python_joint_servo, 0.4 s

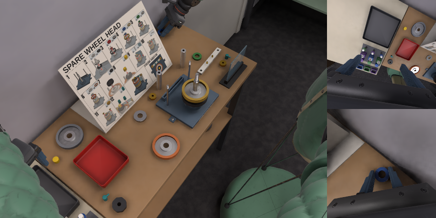R joints 88 56 -119 101 -103 20 7, 823 -283 876, 46 45 -77, 70 -71 0, 37. L joints -30 117 20 101 111 -73 19, 708 594 1186, 0 0 -100, 0 -100 0, 110. Torso joints 774. Camera 298 659 1903, 26 -47 -84, -88 -47 -1
right.servo_j([1.535, 0.969, -2.077, 1.757, -1.804, 0.351, 0.128])
right.gripper.move(0.037)
left.servo_j([-0.528, 2.042, 0.346, 1.756, 1.939, -1.279, 0.334])
left.gripper.move(0.110)
torso.move(0.774)

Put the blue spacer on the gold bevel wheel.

right.servo_j([1.537, 0.971, -2.076, 1.759, -1.801, 0.353, 0.124])
right.gripper.move(0.028)
